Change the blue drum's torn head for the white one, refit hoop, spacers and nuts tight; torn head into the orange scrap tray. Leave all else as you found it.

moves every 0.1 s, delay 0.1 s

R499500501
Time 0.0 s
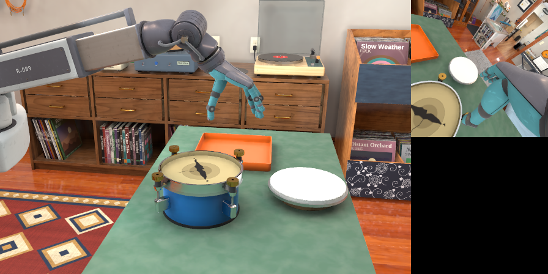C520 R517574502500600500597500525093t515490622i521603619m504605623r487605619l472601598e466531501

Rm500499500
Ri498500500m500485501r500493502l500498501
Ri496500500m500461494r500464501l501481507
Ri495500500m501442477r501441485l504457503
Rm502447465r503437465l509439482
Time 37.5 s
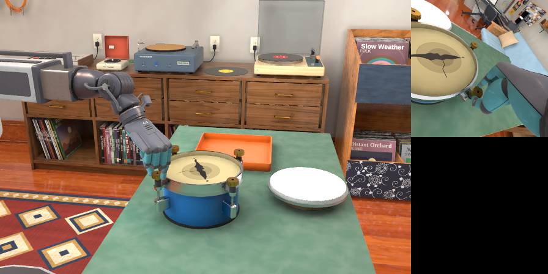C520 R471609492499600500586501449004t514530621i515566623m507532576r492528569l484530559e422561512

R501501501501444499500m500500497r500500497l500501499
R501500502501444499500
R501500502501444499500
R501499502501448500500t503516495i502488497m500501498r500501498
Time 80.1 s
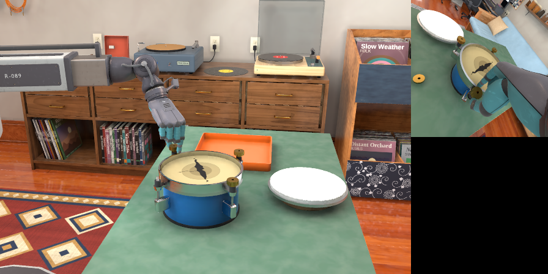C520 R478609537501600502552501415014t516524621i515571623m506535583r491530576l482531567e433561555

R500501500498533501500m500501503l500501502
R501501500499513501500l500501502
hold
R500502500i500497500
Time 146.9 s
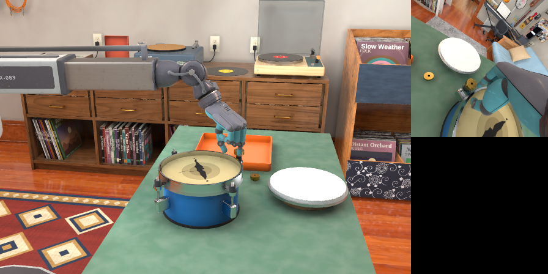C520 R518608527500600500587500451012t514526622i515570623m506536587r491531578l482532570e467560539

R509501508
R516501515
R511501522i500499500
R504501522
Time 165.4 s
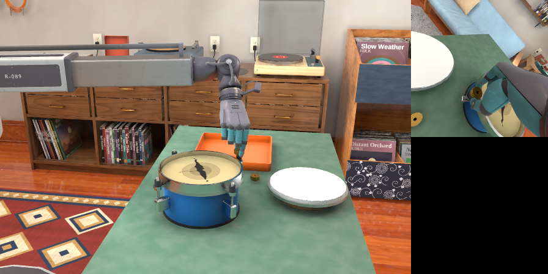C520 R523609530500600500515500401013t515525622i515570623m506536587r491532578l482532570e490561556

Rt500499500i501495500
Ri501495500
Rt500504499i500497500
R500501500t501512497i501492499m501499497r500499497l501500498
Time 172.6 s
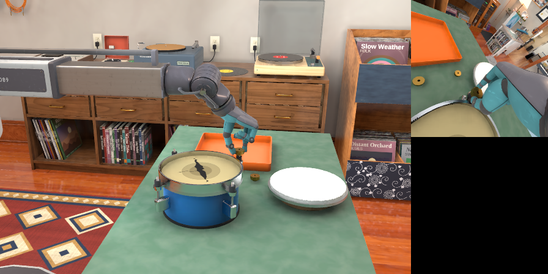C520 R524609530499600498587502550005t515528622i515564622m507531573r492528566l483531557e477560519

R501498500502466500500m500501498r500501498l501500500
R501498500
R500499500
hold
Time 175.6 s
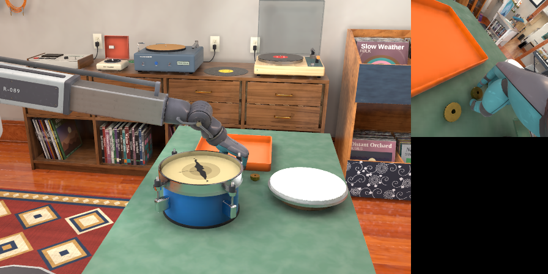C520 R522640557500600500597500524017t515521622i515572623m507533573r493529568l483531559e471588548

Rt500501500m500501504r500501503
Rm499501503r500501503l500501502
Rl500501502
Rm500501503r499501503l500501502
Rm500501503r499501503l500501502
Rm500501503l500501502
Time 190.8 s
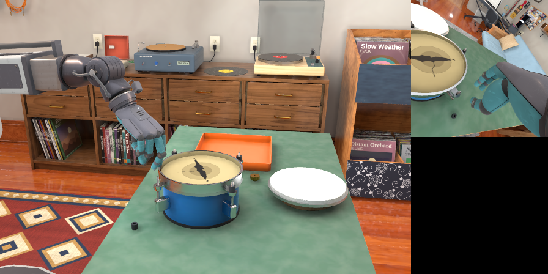C520 R470597486499600500586501450026t515527622i524568623m506568623r492531578l482532570e420552508

R562495497500465499500
R564504498500466499500
R563510498501467498500
R558515498501471498500
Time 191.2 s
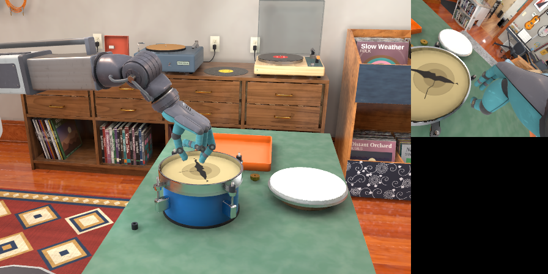C520 R496595485499600500600501498026t515527622i524568623m506568623r492531578l482532570e443549495

R551518498501475499500
R536520500501482499500
R522520500501488499500
R510514500
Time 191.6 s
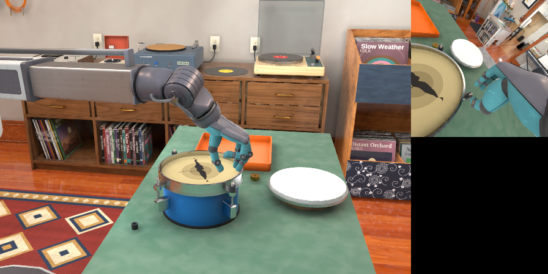C520 R515602485499600501595500530026t515527622i524568623m506568623r492531578l482532570e466554484

hold
hold
hold
R500507500
R499512500
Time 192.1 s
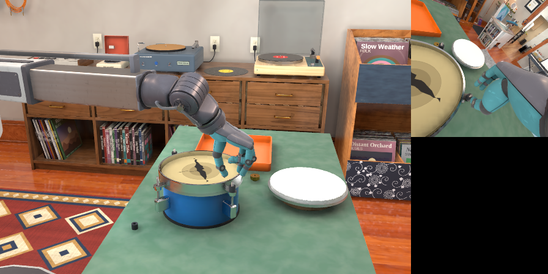C520 R516604485500600501595500533026t515527622i524568623m506568623r492531578l482532570e468557482

R499517500
R499520499
R499518500
R500513500
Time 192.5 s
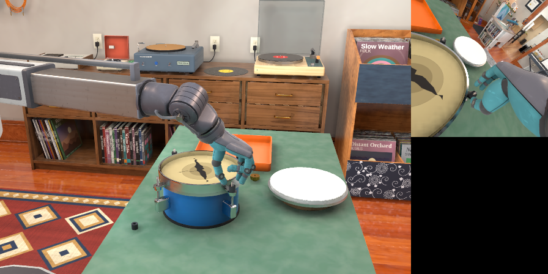C520 R516610484500600501595500532026t515527622i524568623m506568623r492531578l482532570e468562482

R500508500
hold
hold
Rt500501500i500496500m500498500
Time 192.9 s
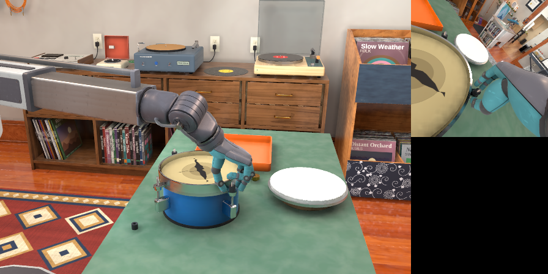C520 R516614484500600501595500532026t515527622i524568623m506568623r492531578l482532570e468565482

Rt500505500i500493500m500495500
Rt500508500i500493499m500495500
Rt500505500i500494499m500495500
Rt500504500i500496499m500495500
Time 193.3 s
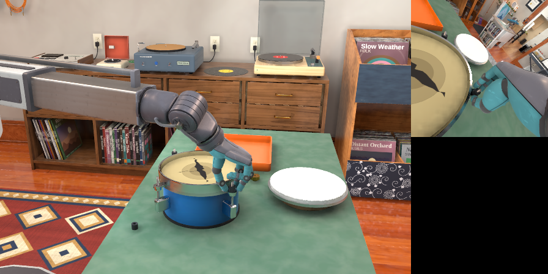C520 R516614484500600501595500532016t515532622i524561623m506564623r492531578l482532570e468565482

Rt500504500m500495500
hold
hold
Rt500499499m500499499
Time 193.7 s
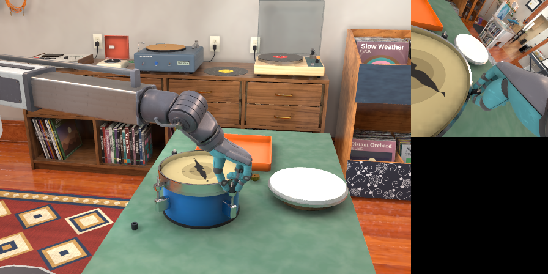C520 R516614484500600501595500532010t515535622i524559622m506560623r492531578l482532570e468565482

Rt500504499i499503501m500497499
Rt501509497i499501500m500495498r500499497l501500498
Rt501513495i499498499m500493497r500499496l501499496
Rt500508497i500498500m500495498r500499496l502499496
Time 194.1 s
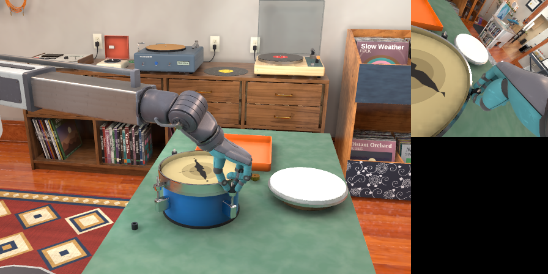C520 R516614484500600501595500532008t516537622i523561622m506559623r492531577l482532569e468565482

Rm500494498r500499496l502499496
Rr500499496l502500496
Ri499498499r500499496l501499496
Rr500499496l501499496
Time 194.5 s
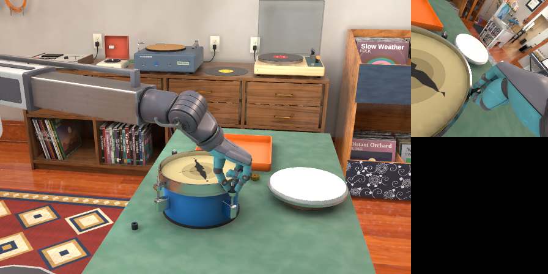C520 R516614484500600501595500532008t516537621i524561623m506559623r492530573l484531564e468565482

Rr500499496l500499496
R500498501
R500494501r500499496
R501490501r500499496l500501499
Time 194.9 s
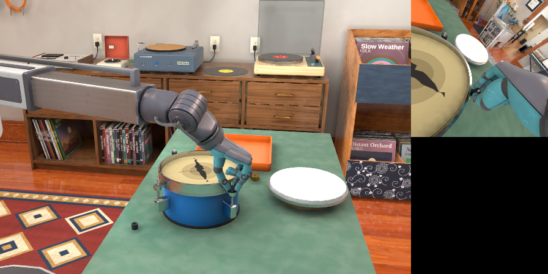C520 R515613484500600501595500532008t516537621i523561622m506559623r492529569l484530559e468565482

R501488500
R500488500
R500488501r500500497l500501499
R499486502
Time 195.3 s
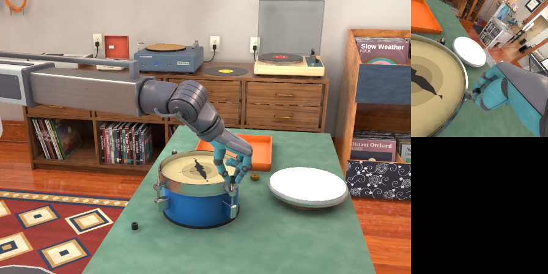C520 R516607484500600501595500532008t516537621i523561622m506559623r492528566l483531558e468560482

R497482505t499507498m499494497
R492477515r500501498
R486474525
R479472535499499500500t499508497
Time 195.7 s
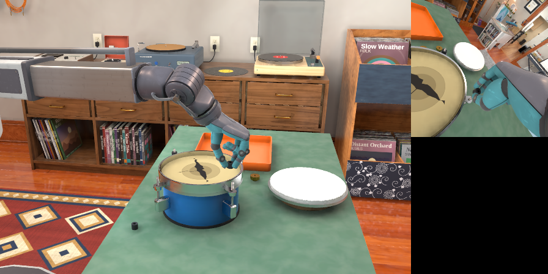C520 R513598489500600501595500532008t516537622i523561622m506558623r492528564l483531556e466553485

R475470542t500509497i500497500
R474472546t500510496m500493497
R473475547
R472479548i499496499
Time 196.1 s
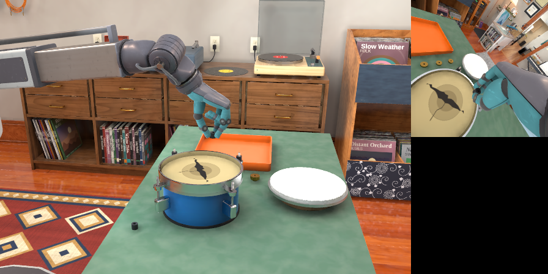C520 R502586507500600500594500533007t516537621i524561623m506558623r492529564l483531556e455542501

R471482549m500492497
R471487550
R471494551
R470504551
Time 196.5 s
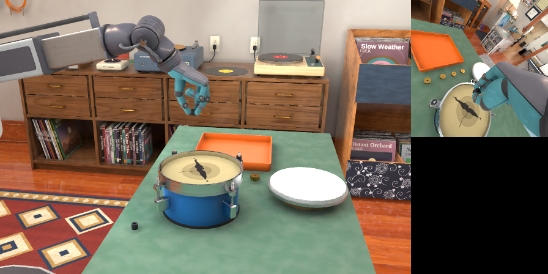C520 R490578528501600500594500533007t516537621i523560622m506558623r492529564l483531556e442536519

R471515549
R474527544
R478538538
R482548530
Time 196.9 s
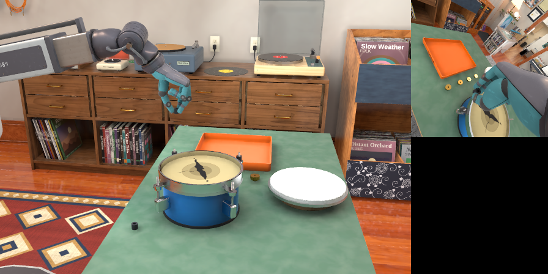C520 R478586548500600500594500533007t516537621i523560622m506558623r492529564l483531556e429541537

R486554523
R491557516t499510497
R493558512
R495557508
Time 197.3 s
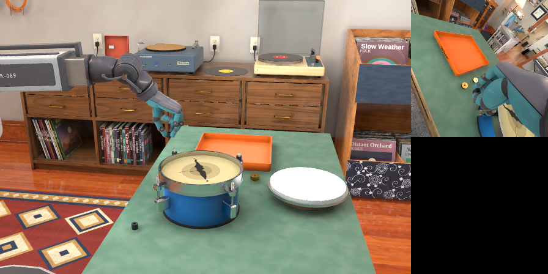C520 R472609557500600500594500533007t515537622i523560622m506558623r492529564l483531556e422559546

R497553505
R499546502
R499539501
R499530500
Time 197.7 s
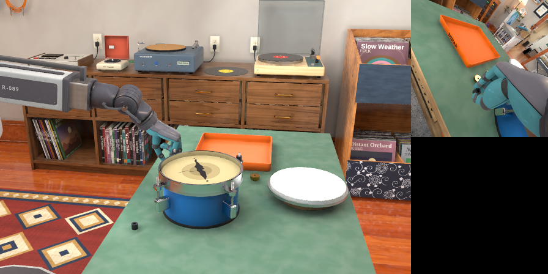C520 R471631559500600500594500533007t515537622i523560622m506558623r492529564l483531556e421577548

R500522500
R501515500499500500500
R500511500
R500507500
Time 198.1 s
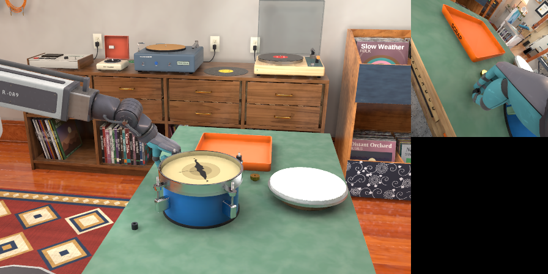C520 R471639559500600500594500533007t515537622i523560622m506558623r492529564l483531556e421585548

R500505500
R500504500
Rt499507497i500497499m500494497
Rt500503499i500499500m500498499
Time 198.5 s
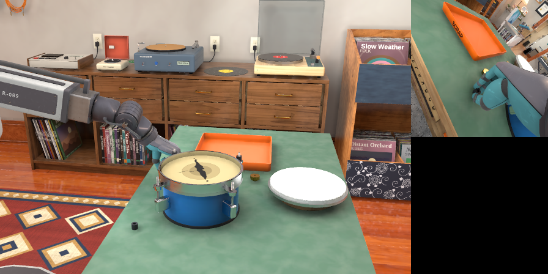C520 R471641559500600499594500533007t515537622i523560622m506558623r492529564l483531556e421586548

Rt500499500i500501500m500501500r500500501
Rr500500501
Rt500499500i500501500m500501500r500500499
Rt500499500i500501500m500501500r500500499
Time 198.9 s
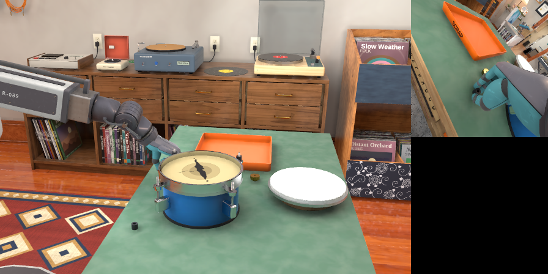C520 R471641559500600499594500533010t515535622i523561623m506560623r492529565l483531557e421586548

Rt500497500i500504500m500503500
Rt500492500i500508500m500509500r500500503l500499504
Rt500490500i500511500m500510499r500499505l500500504
Ri500508500r499502509l500500509
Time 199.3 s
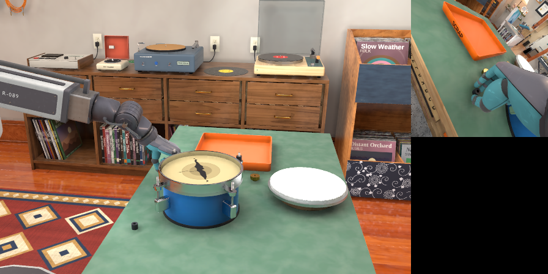C520 R471641559500600499594500533020t515531622i523567623m506565623r492528566l483531558e421586548

Rt500496500i500503500r499502507l500500505
Rr499501505l500501508
Ri500498500r500501503l500501506
R501501500r500501503
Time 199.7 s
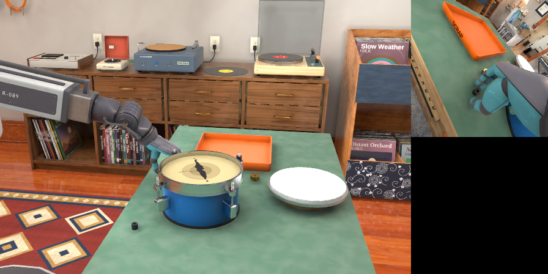C520 R471641559500600499594500533031t515525622i523572623m506571622r492530574l482531566e421586548

Rm500499500r500501502
Rr500501502l500501502
R500501500l500501502
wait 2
R500493500
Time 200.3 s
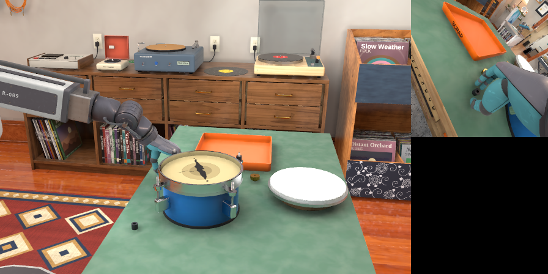C520 R471640559500600499594500533030t515525622i523570623m506570622r492532579l482532570e421586548

R500483500t500502500i500499500
R501470500500499500500i501500500
R501460500500497500500t500507499i500498500m500498500r500499497l500500499
R501452499500496500500t500501500i500498500r500500499l500500501
